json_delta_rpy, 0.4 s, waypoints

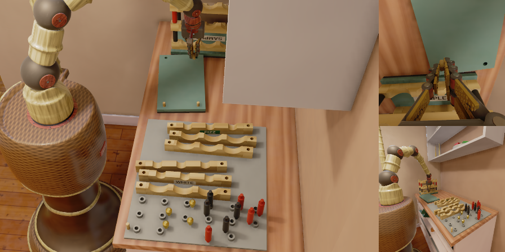R 460 507 100, -1 19 -98, -100 -9 -1, 10. Base. Camera 780 -1079 1484, -14 64 -76, 98 21 -1

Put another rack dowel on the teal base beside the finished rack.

{"arm": {"position": {"x": 2.8, "y": 64.4, "z": -15.6}, "rotation": {"roll": 0.3, "pitch": 0.1, "yaw": 1.1}, "grip": 0.00}, "base": {"forward": 0.0, "left": 0.5, "turn_left": 0.0}}
